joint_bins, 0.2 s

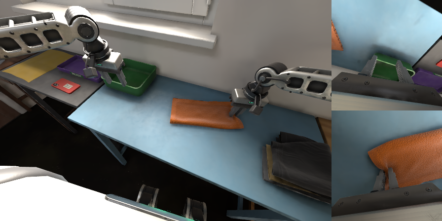R joints 87 38 -108 84 -87 66 -143, 502 -186 797, 2 10 -99, -14 99 9, 11. L joints 91 67 -91 110 83 -81 44, 450 303 916, 20 0 -98, 1 100 0, 54. Torso joints 366. Base. Head 14 52. Camera 113 19 1232, 60 15 -78, 25 -97 0

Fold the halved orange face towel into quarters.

128 128 128 128 128 128 128 18 128 128 128 128 128 128 128 124 128 128 128 128 128 128
